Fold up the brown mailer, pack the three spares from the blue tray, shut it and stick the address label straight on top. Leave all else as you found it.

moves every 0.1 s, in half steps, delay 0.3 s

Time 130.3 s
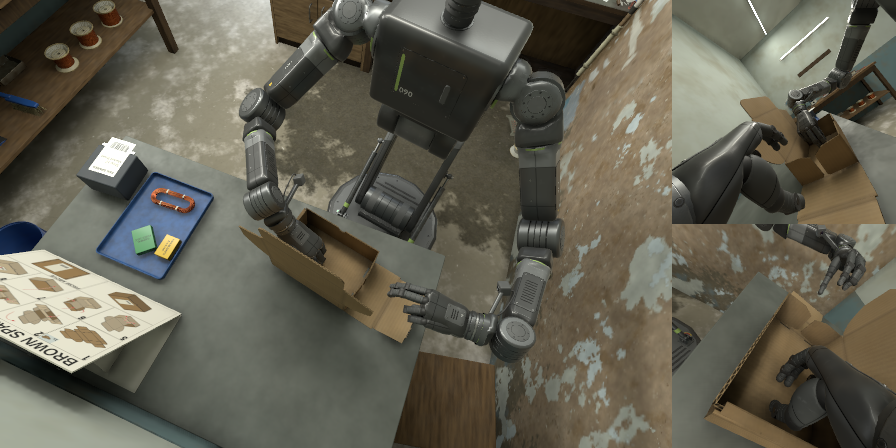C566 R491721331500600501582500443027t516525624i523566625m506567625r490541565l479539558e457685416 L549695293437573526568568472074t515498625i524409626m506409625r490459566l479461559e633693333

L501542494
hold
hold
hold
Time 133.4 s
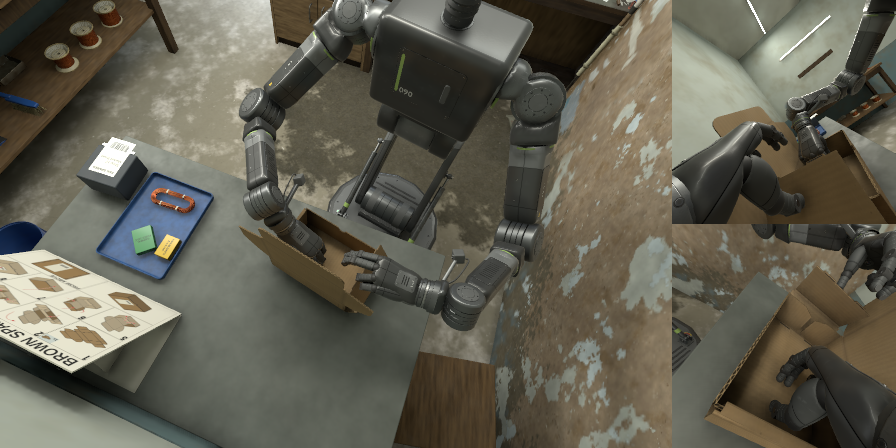C566 R491721331500600501582500443027t516525624i523566625m506567625r490541565l479539558e457685416 L519686310437573527568568472074t515497624i524409626m506409625r490459566l479461559e620696332

L586522449501502502500t500501500i500504500m500505500
L593516452503504505500m500505500
L595508460505508511500i500504500
L597508463508510516500t500491500i499503500m500504499r500500499
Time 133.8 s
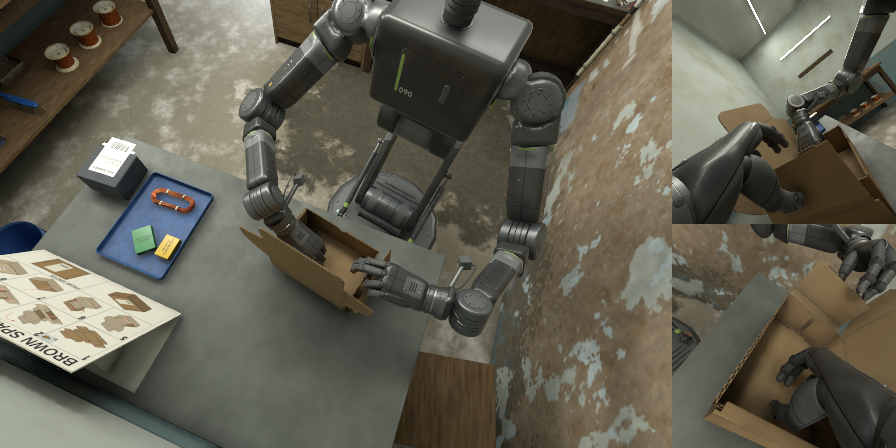C566 R491721331501600501582500443027t516525624i523566625m506567625r490541565l479539558e457685416 L527689305437573526568568472066t515496625i524414626m506415625r490459566l479461559e623696332

L594510462509510518500t501477499i499509499m500509498r500500497l500500498e529488498
L588520459508506514500t500499500i500501500m501500500r499500500l500500501
L573532459507504512500t500501500m500497501r500500501l500500501
L548550470506502510500t500504500m500496501
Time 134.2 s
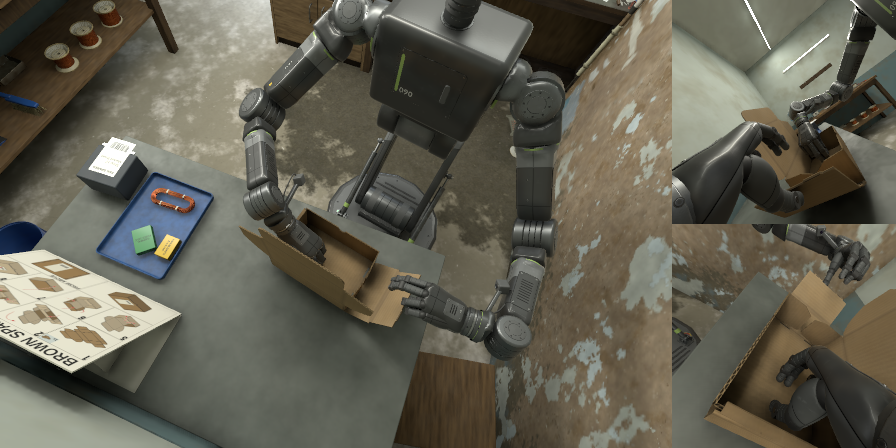C566 R491721331501600501582500443027t516525624i523566625m506567625r490541565l479539558e457685416 L547691297432566533560575472057t515492625i523419626m506421625r490459566l479461559e631695334

L521556485504500507500t500499500m500498500
L506540494502500503500
hold
hold
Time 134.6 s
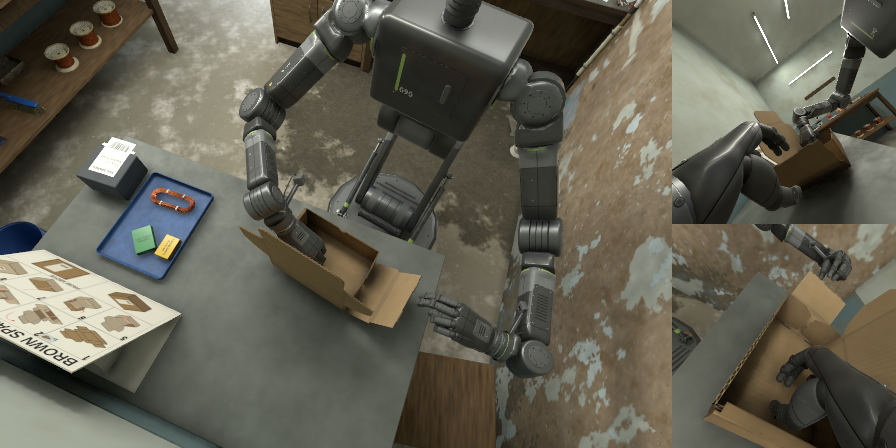C566 R491721331500600501582500443027t516524624i523566625m506567625r490541565l479539558e457685416 L560699290427558537552582475053t515487625i524420626m506420625r490459566l479461560e633694333

hold
L490510504t500497500i500503500m500503500
L482520509501500502500t500496500i500502500m500502500
L479528511t501485498i499508499m500507499r500500498l500500498
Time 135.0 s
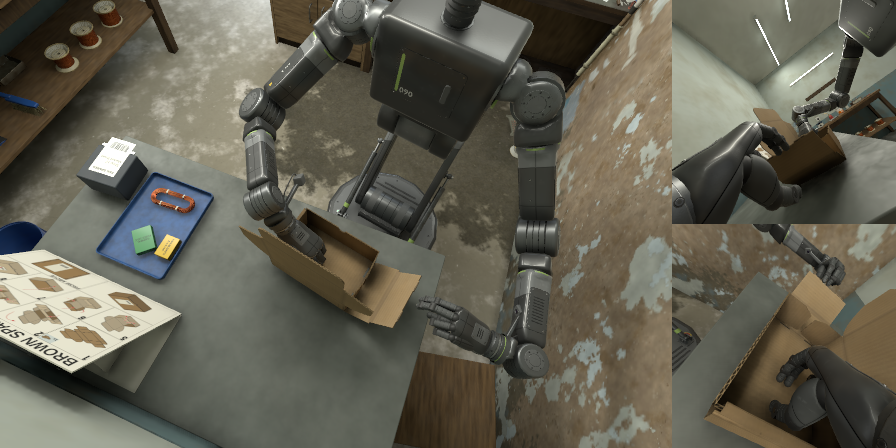C566 R491721331500600501582500443027t516524624i523566625m506567625r490541565l479539558e457685416 L561702290427557537551582475053t515487625i524420626m507419625r490459566l479461560e632694333

L479524511501500502500t500498500i500502500m500501500r499500500l501500500
L472508515502500503500m500501500
L463490520504500507500t499507500i501496500m500498500r500500501l500500501
L456472527t500505500i500497500m500498501
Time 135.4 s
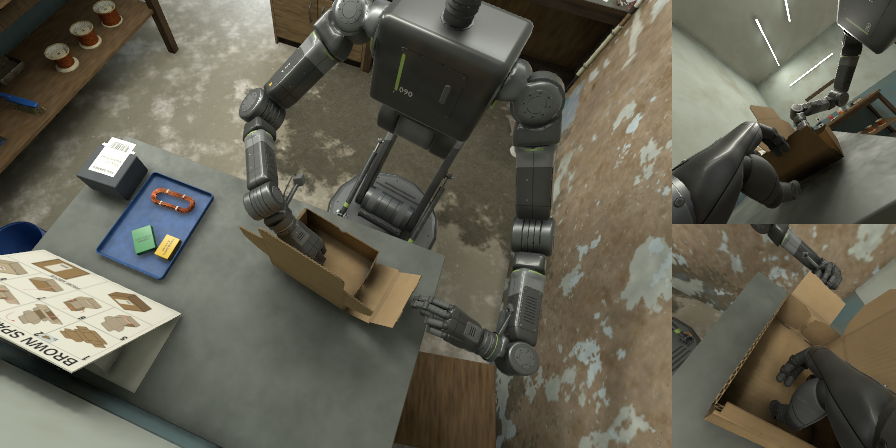C566 R491721331500600501582500443027t516524624i523566625m506567625r490541565l479539558e457685416 L558706291426556537550583475039t516478624i523425625m507424625r490459565l479461559e630696334

L451464531t500503500
L446460534497500499500t500503500i500497500m500497500
L444464535498500497500m500497500e495508508
L441472537497500495500m500497500e493506504
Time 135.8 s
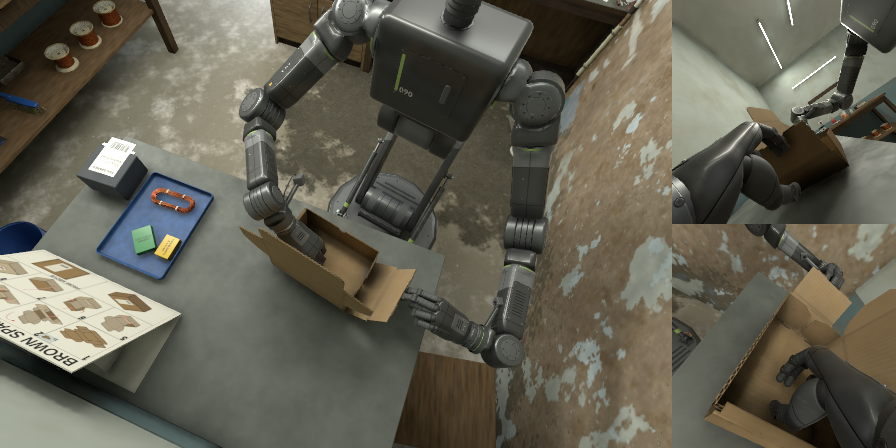C566 R491721331500600501582500443027t516524624i523566625m506567625r490541565l479539558e457685416 L550703296424553539548585477048t515484624i524422625m507422625r490460566l479461560e628699337

L439480538497500492500m500499500e490504504
L434486541491500482500
L434492541484500470500t500502500i500497500m500499500
L441506537479500459500
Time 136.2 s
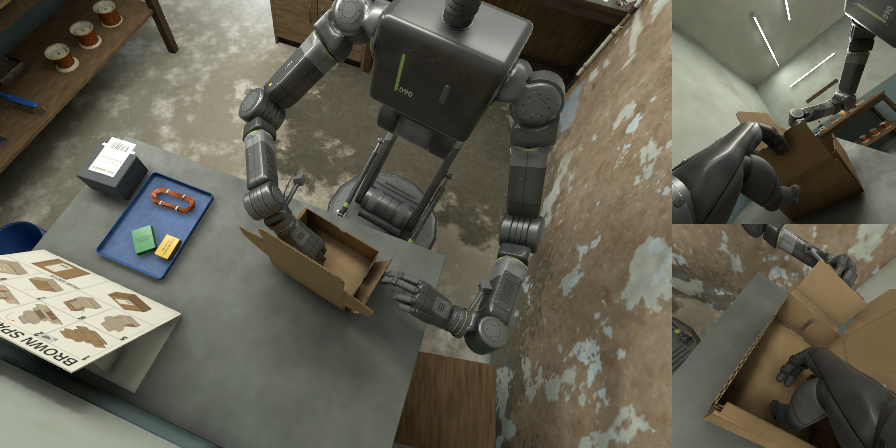C566 R491721331500600501582500443027t516524624i523566625m506567625r490541565l479539558e457685416 L539697303426556538550583475052t515487624i524420625m507419625r490460566l479461560e626701339

L449520532476500454500t500497500i500502500m500503500
L463536523475500452500t500495500i500505500m500505500
L475544513475500452500t500495500i500505500m500505500
L485542507477500451500t500496500i500502500m500503500
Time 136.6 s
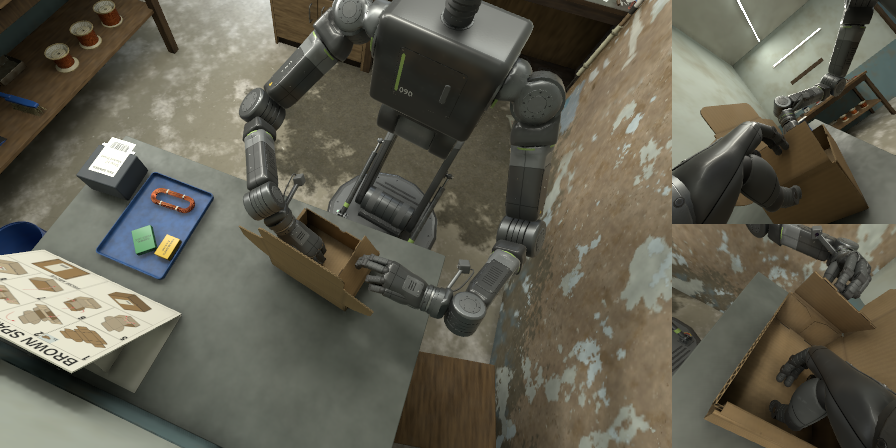C566 R491721331500600501582500443027t516524624i523566625m506567625r490541565l479539558e457684416 L527697311442576530568565466055t515488624i524418625m507418625r490460566l479461560e624698336

L492532503479500459500t501486498i499506499m500508498r500500498l500500498
L499510491498502497500t501488498r500500497l501500497
L505488485519506535500t500497500i500501500m500502500
L512478481531506558500t499496499i500501500m499504500r500500497l501499497
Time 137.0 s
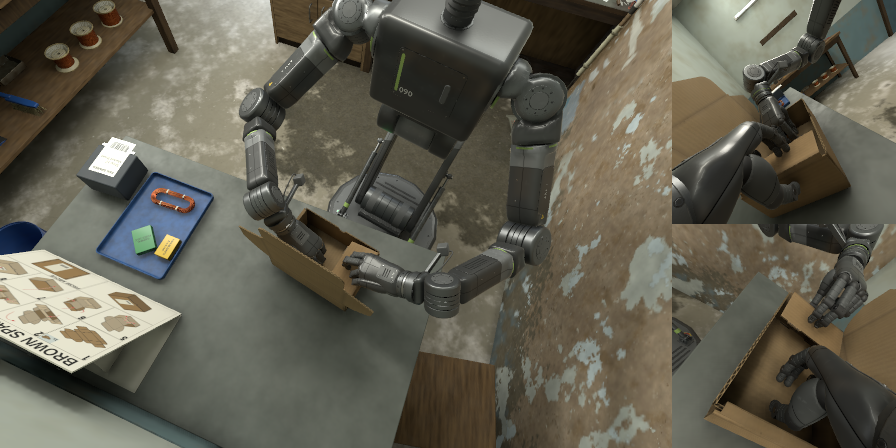C566 R491721331501600501582500443027t516525624i523566625m506567625r490541565l479539558e457684416 L523706314471594516584533457044t515482624i524423625m507423625r490460566l479461560e621692328

L514476484533502564500t499498500r500500497
L518480487536498565500t500498500i500501500m500503500l500500498
L517484489534498562500i500501500r500499498l500500499
L511492491523500540500m500501500r500499500
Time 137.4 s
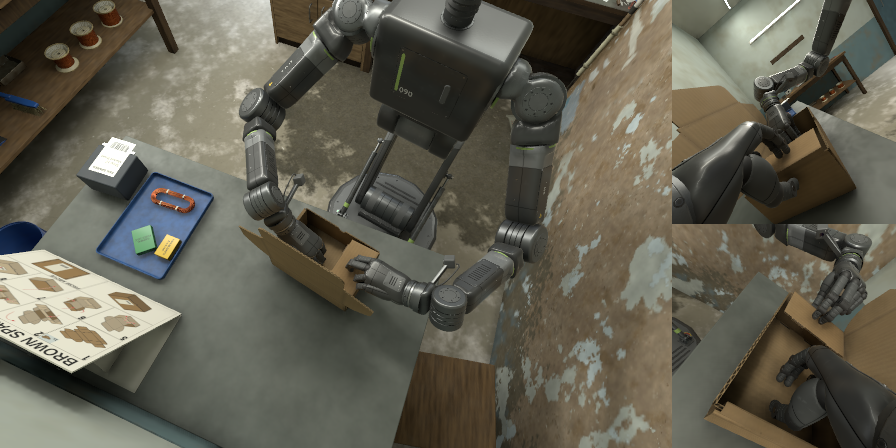C566 R491721331500600501582500443027t516525624i523566625m506567625r490541565l479539558e457685416 L524704312451583528572556460036t515477624i523427625m506426625r490460562l479460556e621695331

L504498495509500518500t500497500i500502500m500501500l500500501
L502500496t500494499i500503500m500503500
Li500502500
L499500498t500502501i501499501m500499501r500501505l500501504
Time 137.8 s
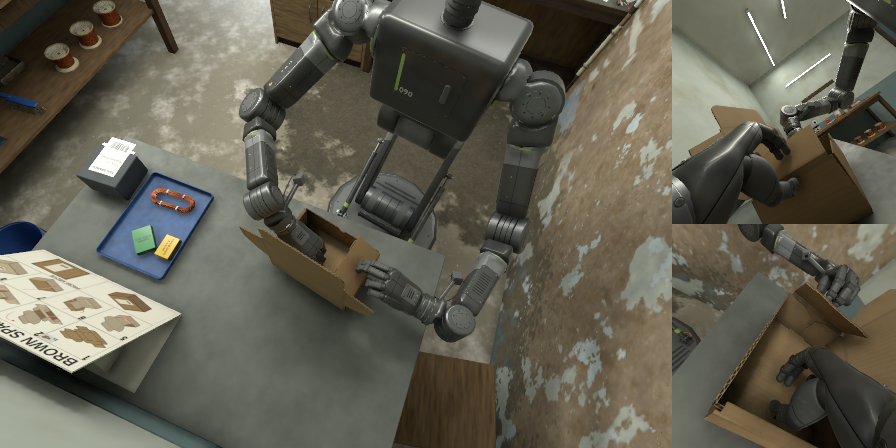C566 R491721331501600501582500443027t516525624i523566625m506567625r490541565l479539558e457685416 L526700310427555541549583474035t515478624i523428625m506428625r490459560l479460555e619703340

Lt500504501
R499500498500500500500 Lm500498500r500501503
Lt500503500r500500501
Ri501503500 L500498500
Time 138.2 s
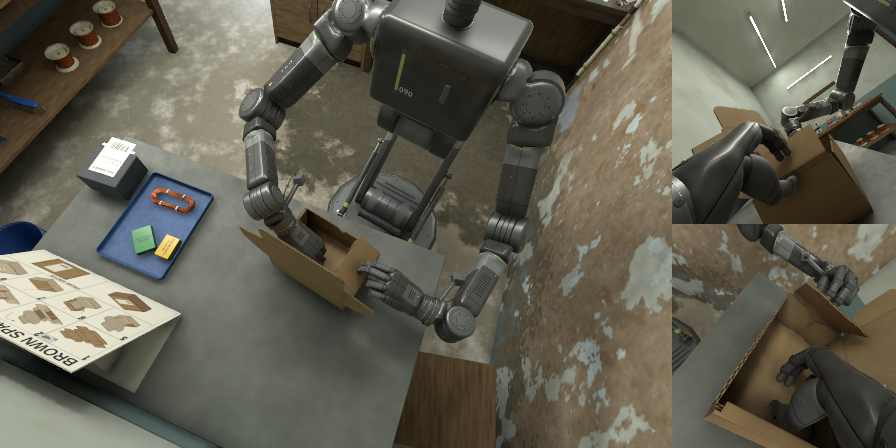C566 R491721331501600501582500443027t516525624i523566625m506567625r490541565l479539558e457684416 L526700310427554541548584474032t515476624i524429625m506430625r491459564l479461558e619703340

L501498502
hold
Lt500499500
Lt500498500i499501500
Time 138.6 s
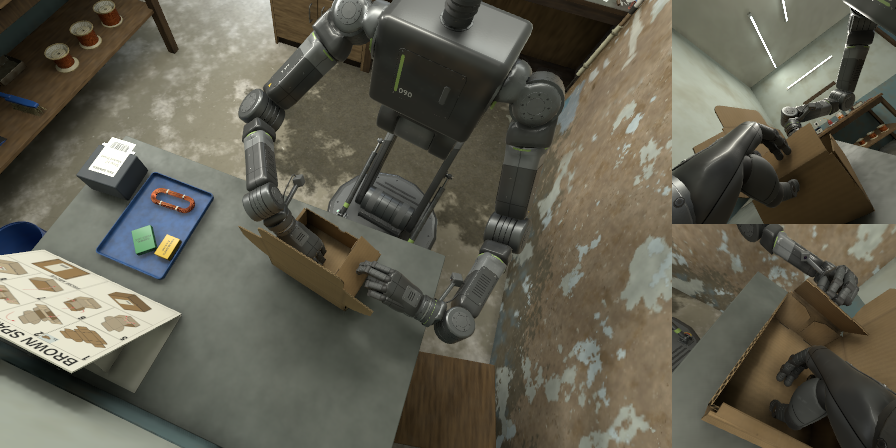C566 R490721331500600501582500443028t516525624i524568625m506568625r490541565l479539558e457684416 L526700310427554541548584474037t515480625i524428626m506428625r491460565l478461559e619703340

hold
L503498505i499501499
L505498508t500498499i500502499
Lt501491498i500504499m500503499r500500499
L504502502r499500498l501499498
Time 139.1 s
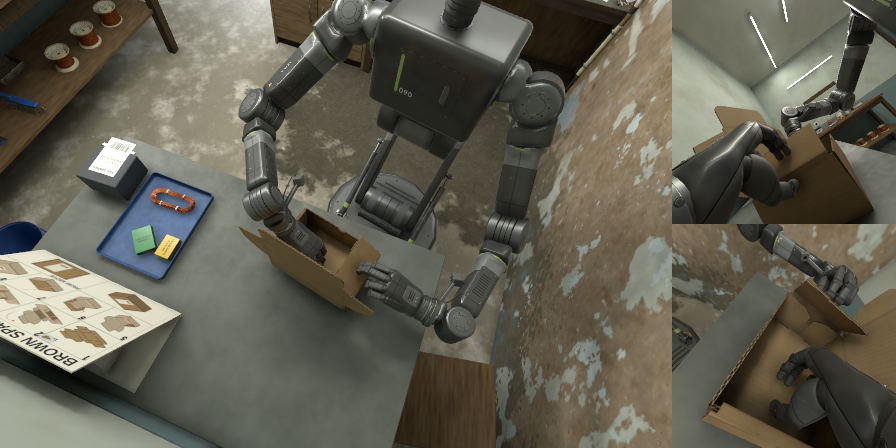C566 R490721331500600501582500443028t516525624i524569625m506568625r490541565l479539558e457684416 L526700310427554541548584474036t515479625i523429626m506428625r491460566l478461559e619703340

Lt501493499
L501502502497500495500i500502500r500500498
L496502505487500480500t500497500m500501500l500500499
L490502506479500466500
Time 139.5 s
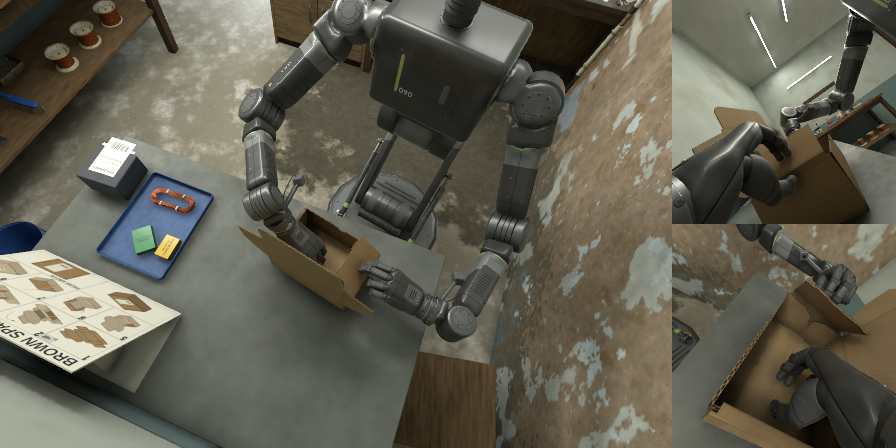C566 R490721331500600501582500443028t516525624i524569625m506568625r490541565l479539558e457684416 L527701310427554541548584474027t515473623i523432625m506431624r490460564l479461558e620703341

L488502507476500458500t500498500i500502500m500502500
L488506507476500458500t500498500i500503500
L491508508478500462500m500502500
L493510507482500467500
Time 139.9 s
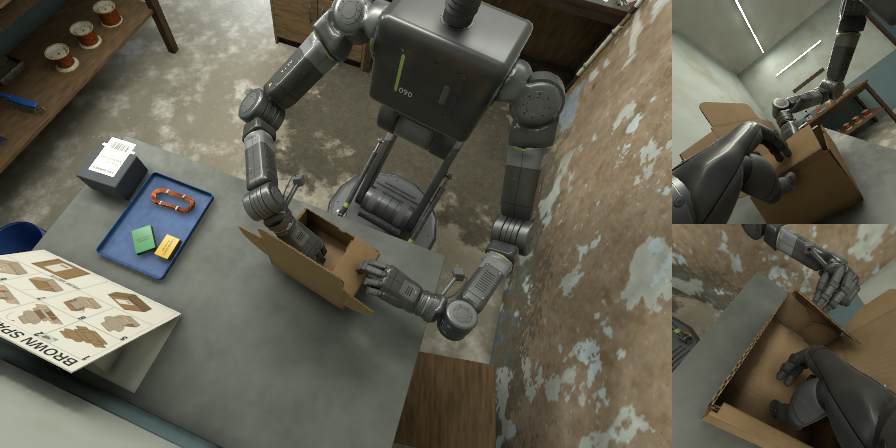C566 R490721331500600501582500443028t516525624i524569625m506568625r490541565l479539558e457684416 L526702311437569535561572466023t515470623i523432625m506432624r490460563l479460557e621701338

L493512507483500468500r500499499l500500499
L492516505483500468500
L492522505483500468500r500499498l500499498
L493528507485500472500
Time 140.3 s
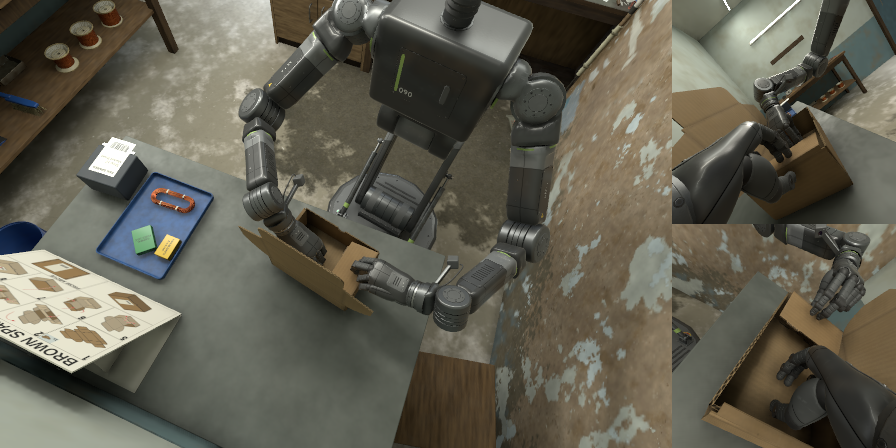C566 R490721331500600501582500443028t516525624i524569625m506568625r490541565l479539558e457684416 L525704312458588523577548458020t515469623i523434625m506433624r490460563l479460557e622695331

L498528504491500482500
L501522502495502492500t500496499i500504499m500503500l501500501
L503516501498504497500t501495499r500500501
L502510503500506500500t501494498i499505499m500504499
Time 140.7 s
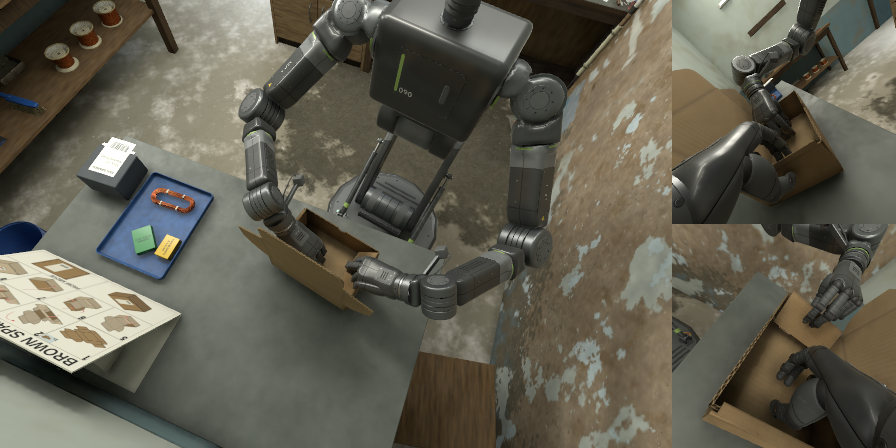C566 R490721331500600501582500443028t516525624i524569625m506568625r490541565l479539558e457684416 L524709312477596513584527453021t515469623i523434625m506433624r490459561l478459555e620690327

L504508502500506500500t501494499m500504499
Lt501493498i499505499
Li500506499m500505499l500500499
Lt501491497i500507498m500506498r499500500
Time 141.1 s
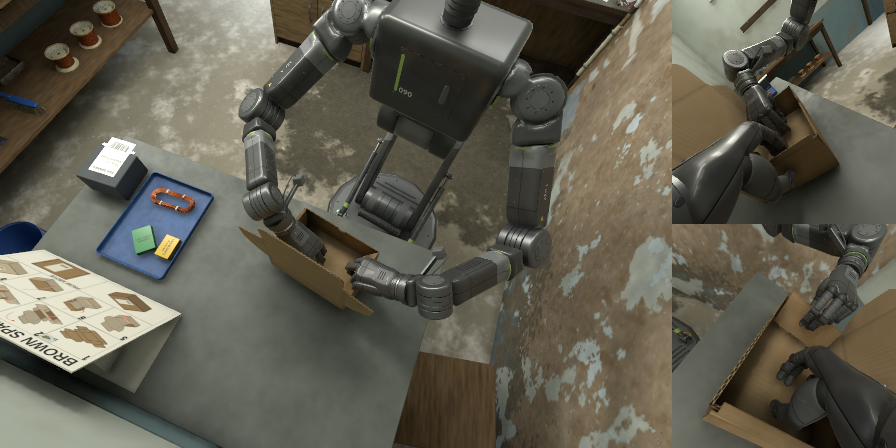C566 R490721331500600501582500443028t516525624i524569625m506568625r490541565l479539558e457684416 L525711312479597512584524451017t516467623i523435625m506434624r490458561l479460556e619690326

Lt501490497i499508498m499507498
Lt501489497i499508498r500500499
Lt501488497i499508498m499507498
Lt501486496i499509498m500508497l500500499
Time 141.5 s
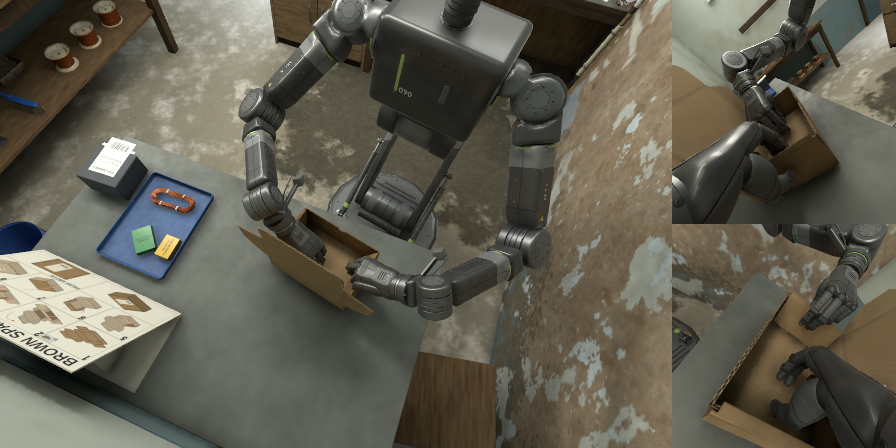C566 R490721331500600501582500443028t516525624i524569625m506568625r490541565l479539558e457684416 L525711312479597511583524450016t516466623i524436625m507435624r490458561l479460555e619690326

Lt501485495i499510497
Lt501484494m500509496r500500499
Lt502483494i498511497
hold
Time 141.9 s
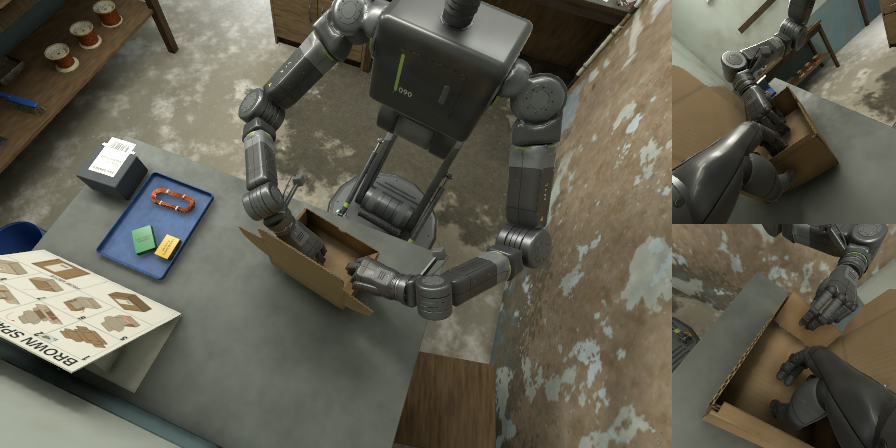C566 R490721331500600501582500443028t516525624i524569625m506568625r490541565l479539558e457684416 L525711312479597511583524450014t515466623i524437625m506436624r490458560l478460554e619690326

Lt502481493i498512496m500510496r500500499l500500499
hold
L501510502t502479492i499513496m499512496
L499514503t502478491m499512495r500500499
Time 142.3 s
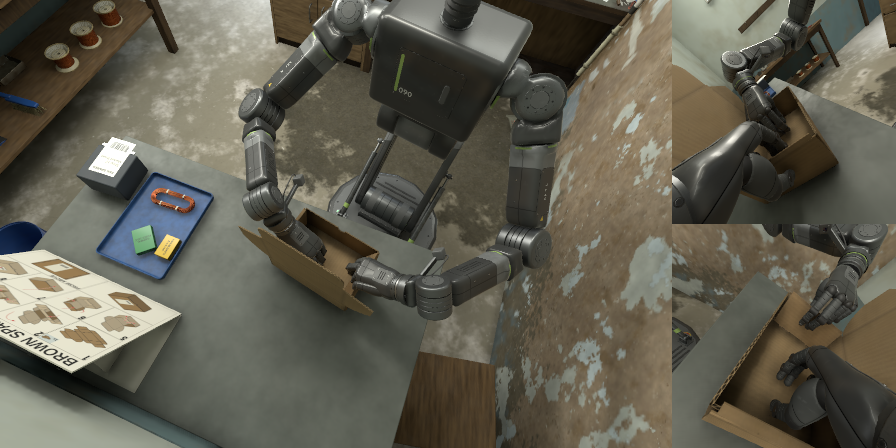C566 R490721331500600501582500443028t516525624i524569625m506568625r490541565l479539558e457684416 L525711312479597511583524450014t515465623i523437625m506436624r490458559l478460554e619690326

L499520503t502477490i498514495l501499499
L498526504t503475490m499512495r500500499
L498530504503498498500t501485495i498508497m499507497
L498532504t500497500i500501500m500501500r500501500l500501501
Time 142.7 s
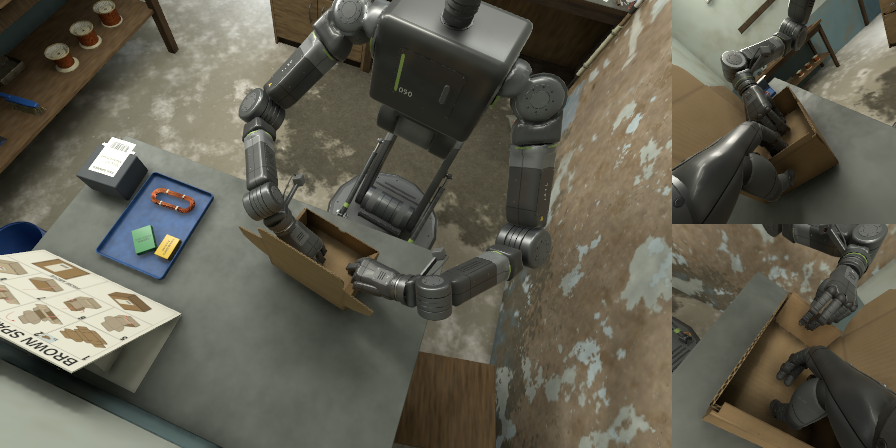C566 R490721331500600501582500443028t515525624i524569625m506568625r490541565l479539558e457684416 L525711312479597511583524450012t516465623i524438625m506438624r490457558l478460553e618690326

L498532504t500501500i501499500m500499500r500501501
L498534504t500501500i501498500m500498500
Lt500500499i500497500m500497500
Lt500500499i500497500m500497500r500500502
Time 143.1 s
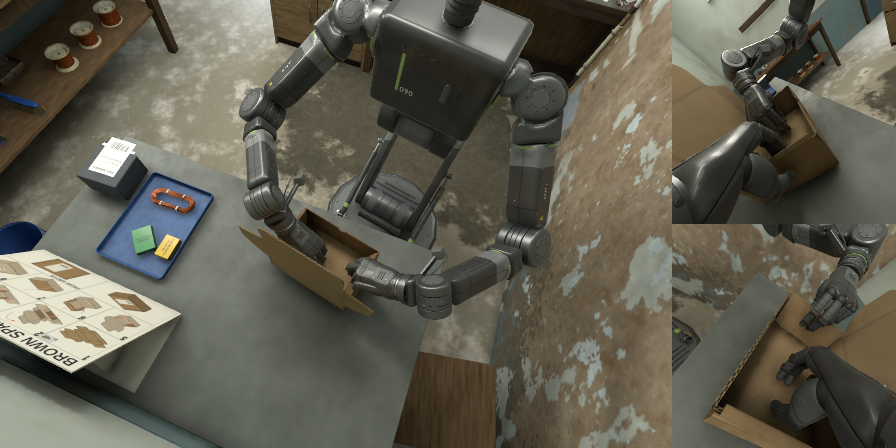C566 R491721331500600501582500443028t515525624i524569625m506568625r490541565l479539558e457684416 L524711312478597510583524450015t515468624i524438625m506438624r490457557l479459553e618690326

L502528503t500501501i499499500m500498501r500503511l501501507
L502516503t500495500i499503500m500502500r500503510l501501506
L502508503507502496500t501485496i499508498m500507498r500502507l500500503
L502504503506502499500t502474490i498514496m500513495r500499502l500500498
